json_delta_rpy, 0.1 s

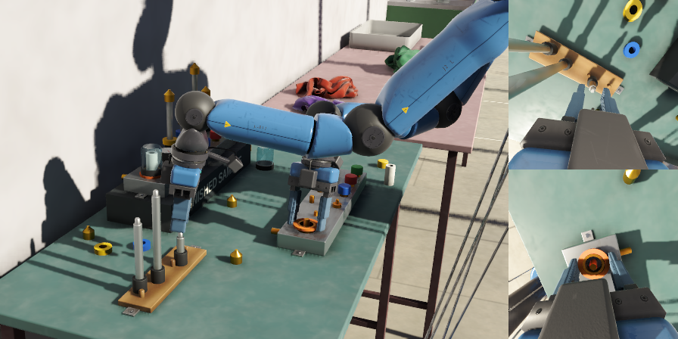R 436 223 52, 3 27 -96, 99 -10 0, 56. L 636 426 104, 13 4 -99, 31 -95 0, 32. Base. Camera 109 1485 655, 31 -88 -35, -94 -35 3

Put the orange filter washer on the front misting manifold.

{"right": {"grip": 0.51}, "left": {"position": {"x": 0.3, "y": 0.2, "z": -6.7}}}
